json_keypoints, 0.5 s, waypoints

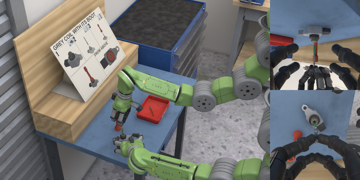R 633 -166 129, 18 -2 -98, 24 97 3, 0, tips 18 -5 146, 18 10 146, -18 4 145, -18 -6 145. L 580 -82 94, 40 -77 -50, 89 46 0, 55, tips 19 35 147, 18 -36 146, -18 -35 146, -18 35 146. Camera 315 924 1241, 17 -75 -64, -98 -22 0
{"right": {"points": [611.5, -163.9, 246.7, 630.3, -175.6, 128.3, 635.2, -156.2, 128.9], "thumb": [18.3, -4.6, 145.7], "index": [18.4, 10.4, 145.6], "middle": [-18.4, 3.8, 144.9], "ring": [-18.4, -5.6, 144.9]}, "left": {"points": [532.1, 10.1, 154.2, 612.9, -64.9, 93.8, 546.5, -99.3, 94.0], "thumb": [18.8, 35.2, 146.6], "index": [18.4, -35.6, 146.2], "middle": [-18.4, -35.3, 146.3], "ring": [-18.4, 35.2, 146.3]}}

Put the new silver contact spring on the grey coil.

{"right": {"points": [609.6, -165.2, 231.0, 628.4, -177.1, 112.6, 633.4, -157.3, 113.2], "thumb": [18.3, 19.9, 130.7], "index": [18.4, -25.2, 123.3], "middle": [-18.4, -28.2, 122.8], "ring": [-18.4, 27.2, 122.2]}, "left": {"points": [532.1, 10.2, 154.3, 613.1, -64.6, 93.9, 546.3, -99.2, 94.0], "thumb": [18.0, 35.5, 146.7], "index": [18.4, -36.2, 146.4], "middle": [-18.4, -36.2, 146.4], "ring": [-18.4, 36.1, 146.4]}}
